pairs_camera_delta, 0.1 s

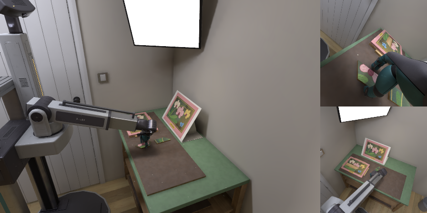R -116 268 1387, 0 91 42, -42 -38 82, 60, tips 15 10 123, 24 85 123, 6 85 123, -9 32 78, -18 32 70. Base. Camera 868, 0 -91 -42

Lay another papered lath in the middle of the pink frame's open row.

position x=+0 y=+10 z=+5 rotation rx=+0.0 ry=-0.4 rz=-0.3 grip=+1 thumb thumb_x=+0 thumb_y=+0 thumb_z=+0 index index_x=+0 index_y=+0 index_z=+0 middle middle_x=+0 middle_y=+0 middle_z=+0 ring ring_x=+0 ring_y=-1 ring_z=-1 little little_x=+0 little_y=+0 little_z=+0 | base forward=+0 left=+0 turn_left=+0.0
